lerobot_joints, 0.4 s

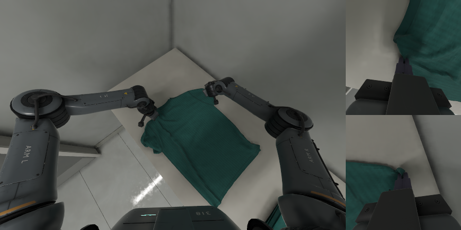R joints 67 32 -90 65 -43 -39 78, 690 -278 31, 55 -20 -81, 37 -81 45, 3. L joints 86 24 -116 92 -58 -7 119, 485 119 30, 7 -5 -100, -61 -79 0, 3. Torso joints 444. Base. Camera 216 -2 751, 36 -1 -93, -3 -100 0
{"right_j1.pos": 66.6, "right_j2.pos": 31.9, "right_j3.pos": -89.5, "right_j4.pos": 65.5, "right_j5.pos": -42.7, "right_j6.pos": -38.8, "right_j7.pos": 78.0, "right_grip.pos": 3, "left_j1.pos": 85.8, "left_j2.pos": 24.4, "left_j3.pos": -116.3, "left_j4.pos": 91.8, "left_j5.pos": -57.9, "left_j6.pos": -7.2, "left_j7.pos": 118.9, "left_grip.pos": 3, "t1.pos": 444.2, "forward.pos": 0.0, "left.pos": 0.0, "turn_left.pos": 0.0}

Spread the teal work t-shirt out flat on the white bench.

{"right_j1.pos": 66.6, "right_j2.pos": 31.9, "right_j3.pos": -89.9, "right_j4.pos": 65.2, "right_j5.pos": -41.3, "right_j6.pos": -38.8, "right_j7.pos": 77.2, "right_grip.pos": 2, "left_j1.pos": 85.7, "left_j2.pos": 23.9, "left_j3.pos": -116.1, "left_j4.pos": 90.8, "left_j5.pos": -57.9, "left_j6.pos": -6.9, "left_j7.pos": 118.6, "left_grip.pos": 2, "t1.pos": 444.1, "forward.pos": 0.0, "left.pos": 0.0, "turn_left.pos": 0.0}
